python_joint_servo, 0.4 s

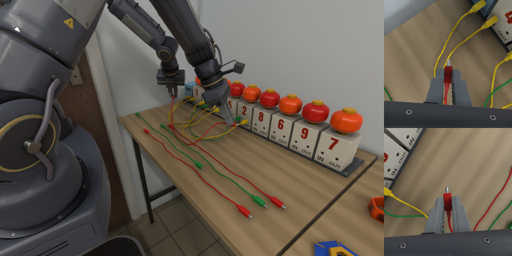R joints -33 53 -19 90 -39 43 104, 555 -106 106, 27 -29 -92, -81 -58 -6, 11. L joints -12 45 -9 95 -58 45 97, 556 251 105, 24 38 -89, 77 -63 -7, 11. Torso joints 495. Base. Camera 143 -515 379, 49 74 -46, 82 -57 -5
right.servo_j([-0.578, 0.924, -0.335, 1.567, -0.674, 0.750, 1.807])
right.gripper.move(0.011)
left.servo_j([-0.201, 0.781, -0.154, 1.650, -1.020, 0.792, 1.700])
left.gripper.move(0.011)
torso.move(0.495)
base.move(0.000, 0.000, 0.000)

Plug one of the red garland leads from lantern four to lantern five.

right.servo_j([-0.543, 1.001, -0.213, 1.410, -0.700, 0.719, 1.561])
right.gripper.move(0.000)
left.servo_j([-0.116, 0.809, -0.089, 1.557, -1.054, 0.722, 1.379])
left.gripper.move(0.000)
